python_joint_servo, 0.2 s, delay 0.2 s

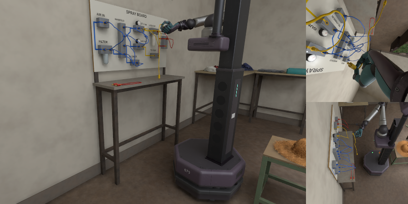R joints 85 71 89 138 34 12 80, 428 132 1217, 54 72 43, 3 50 -87, 0, tips 17 37 107, 19 51 108, 7 45 63, -10 43 56, -22 42 51. Torso joints 791. Base. Camera -649 1198 996, 71 -66 -25, -68 -74 2
arm.servo_j([1.485, 1.240, 1.548, 2.413, 0.593, 0.209, 1.392])
arm.gripper.move(0.000)
arm.move_thumb(0.017, 0.037, 0.107)
arm.move_index(0.019, 0.051, 0.108)
arm.move_middle(0.007, 0.045, 0.063)
arm.move_ring(-0.010, 0.043, 0.056)
arm.move_little(-0.022, 0.042, 0.051)
torso.move(0.791)
base.move(0.000, 0.000, 0.000)

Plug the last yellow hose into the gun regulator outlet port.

arm.servo_j([1.410, 1.118, 1.590, 2.216, 0.660, 0.260, 1.483])
arm.move_thumb(0.019, 0.048, 0.101)
arm.move_index(0.021, 0.042, 0.102)
